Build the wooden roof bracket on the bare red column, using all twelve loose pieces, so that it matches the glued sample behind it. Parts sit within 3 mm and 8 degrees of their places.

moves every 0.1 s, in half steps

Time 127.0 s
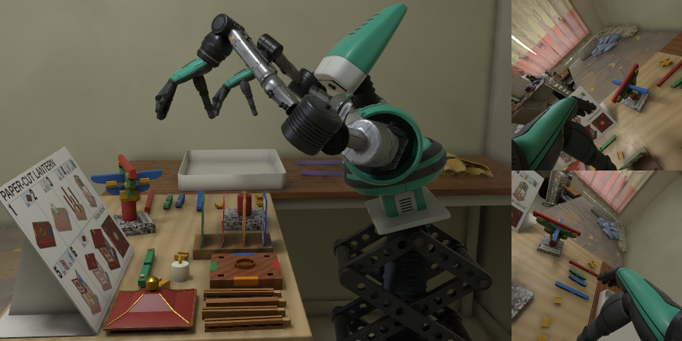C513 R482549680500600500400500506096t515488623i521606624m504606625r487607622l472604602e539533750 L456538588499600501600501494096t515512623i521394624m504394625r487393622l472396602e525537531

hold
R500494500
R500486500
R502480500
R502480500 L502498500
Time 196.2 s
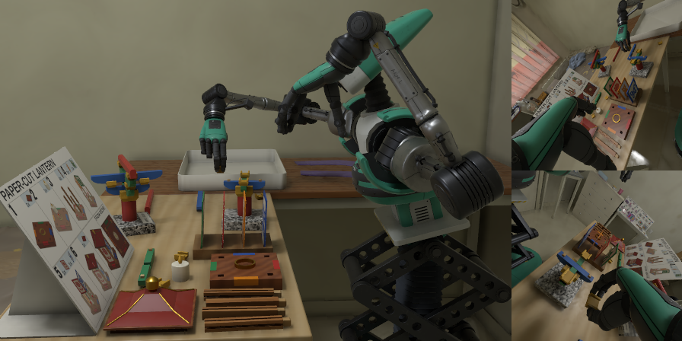C513 R471584648500600499505499400021t515528624i524564626m506565625r490541557l478541552e529551723 L526538525499600501586501449096t515512623i521394624m504394625r487393622l472396602e589558489

R531476419500512500500e487476483
R533498437500508500500e493488491
R523516464e498502498
R511522487e502506504
R502518498
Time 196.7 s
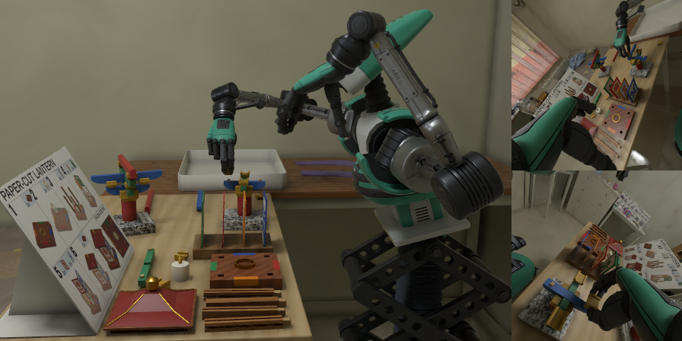C513 R478582632500600500498500400021t515528624i524564626m506565625r490542556l478542551e527548721 L526538525499600501586501449096t515512623i521394624m504394625r487393622l472396602e589558489

R500506500
R500502500
hold
hold
hold
R500500502498504500500
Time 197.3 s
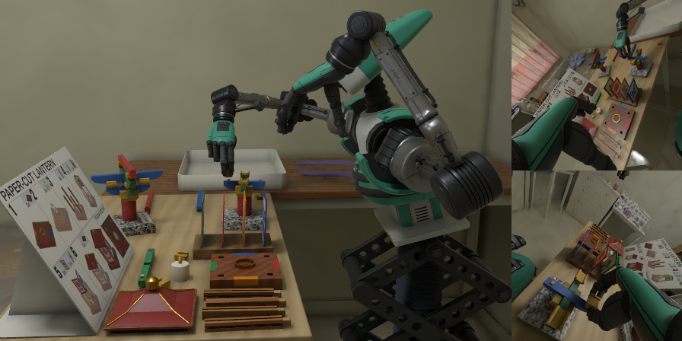C513 R478583632500600500498500400021t515528624i524564626m506565625r490542556l478542551e527548721 L526538525499600501586501449096t515512623i521394624m504394625r487393622l472396602e589558489

R502502504496506498500
R502504506494508499500
R502504506494508499500
R500506504496506498500
R498508500
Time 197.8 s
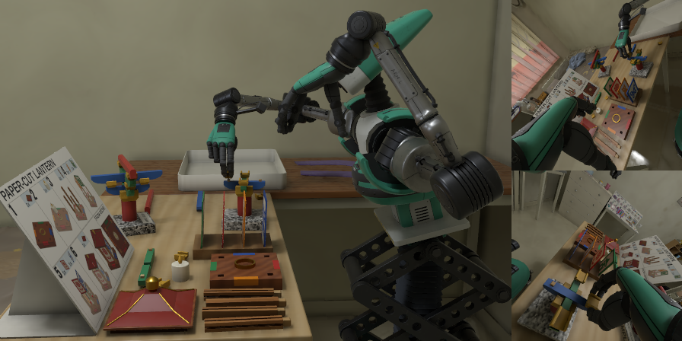C513 R478584633502600495492496400021t515528624i524564626m506565625r490542556l478542551e529550723 L526538525499600501586501449096t515512623i521394624m504394625r487393622l472396602e589558489

R498510498
R500510498
R502508500
R500504502
hold
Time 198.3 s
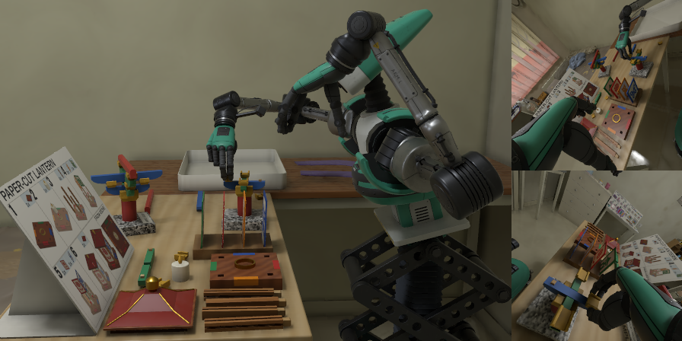C513 R478586633502600495492495400021t515528624i524564625m506565625r490542556l478542551e529551724 L526538525499600501586501449096t515512623i521394624m504394625r487393622l472396602e589558489

R500500500
hold
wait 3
Li501500500r500516501l500505502
Li502500500m501500500r500543492l502529507
Lm502500500r502563465l506558492
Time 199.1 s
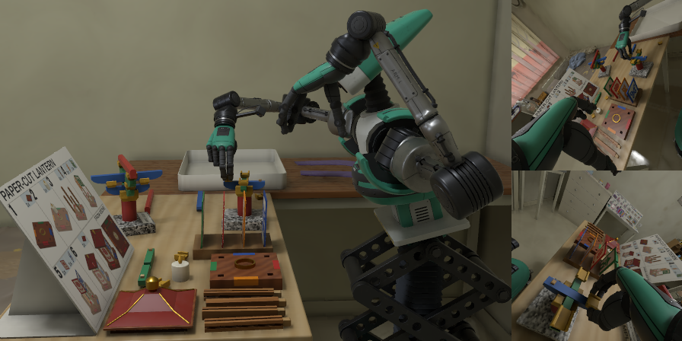C513 R478586633502600495492496400021t515528624i524564625m506565625r490542556l478542551e529551724 L526538525499600501586501449096t515512623i522395624m504394625r487411622l472404606e589558489

Rt503514496i498491497r500501499 Li502500500r503550448l507559464
Lr503524456l505535455
Ll501509465
hold
Rt502512497i499493498m500496499 Lt500499500i500504501m500502500r500499496l500500494
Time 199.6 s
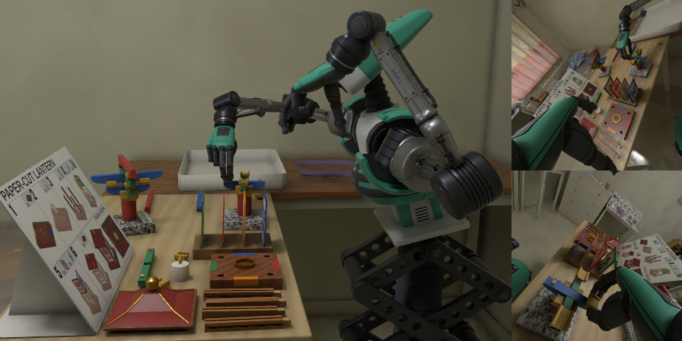C513 R478586633502600495492496400021t516528624i523564625m506565625r490543556l478542551e529551724 L526538525499600501586501449096t515512623i524395624m506394625r491460569l478461562e589558489

Rt501505499i500497499m500498499 L494492500500502500500t500493501i500510501m500507500
R500498500t500499500i500501500m500501500 L484484501500504500500t500489501i500514501m500512500
Ri500501500m500501500 L460488501500508500500t500485501i500512500m500512500
R500500500t500498500i500502500m500502500 L436500503500514500500t500487500i500511500m500512500
Rt500498500i500502500m500502500 L414514507500520500500t500487500i500511500m500512500
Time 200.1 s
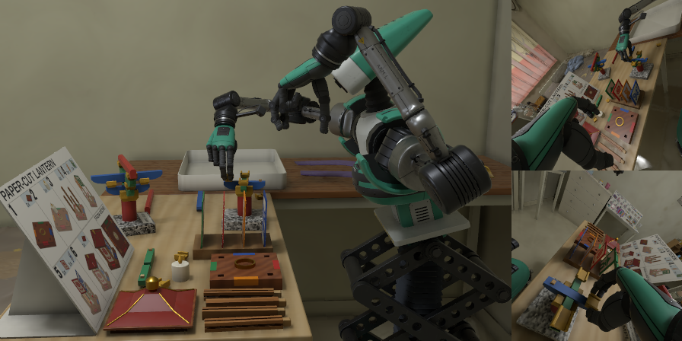C513 R478586633502600495492496400025t516526624i524566625m507567625r490543556l478542551e529551723 L518536526499600501582501443073t515497624i524411625m506408625r490460566l478461559e582555488

Rt500496500i500505500m500505500r500500501 L405526512500526500500t500486500i500512500m500512500
Rt500493500i500508500m500507500r500499502l500499501 L401534516500530502500t500486500i500511500m500512500
Rr500498506l501498506 L403540518498532502500i500505500m500512500
Ri500504500r500499504l500498504 L405544522498534502500t500498500i500505500m500505500
Rr500499506l501498504 L408548526500534502500t500498500m500504500
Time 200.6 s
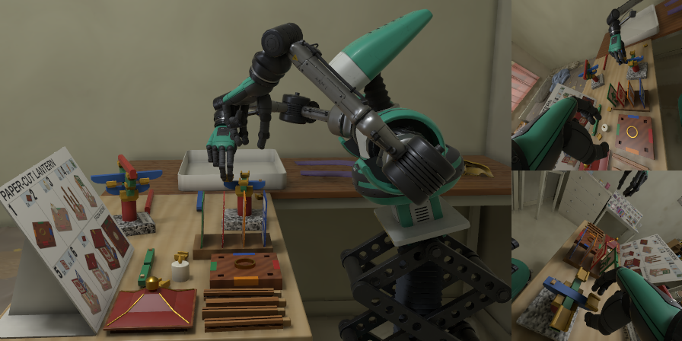C513 R478586633502600495492496400040t516519624i524574625m507574625r490541560l479540555e529551724 L492545530500600500564500423041t515481624i524425626m506426625r490460566l478461559e566551489

R500488500r500499505l500499504 L412552527500536502500t500497499i500504499m500502499e435494515
R500474502 L416556531500536502500t500501500i500501500m500501500e437494519
R507454507500504500500t499500500 L423558534500536502500t500498500i500502500m500502500
R513442517500508500500r500500501l500500501 L427562538500536502500t501491499i499505499m500505499r500500498l501499498
R525432538500514500500 L433566544500538502500t500499500i500501500m501500500r499500500l501500500
